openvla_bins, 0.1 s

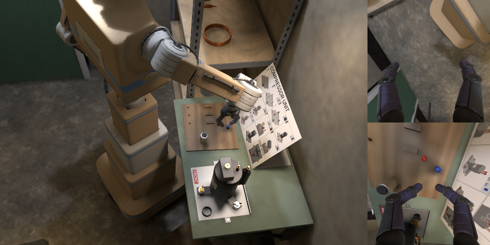R 207 6 1544, -4 54 84, 97 -19 17, 27, tips 0 -22 146, 0 21 146. L -431 -243 1876, -2 47 88, -13 87 -47, 126, tips 0 74 146, 0 -73 147. Base. Camera 2181, 4 -55 -84

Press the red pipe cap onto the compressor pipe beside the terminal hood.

123 125 138 128 125 123 54 128 128 128 128 128 128 128 128 128 128 128 128 255 128 128 128 128 128 128 128 128 128
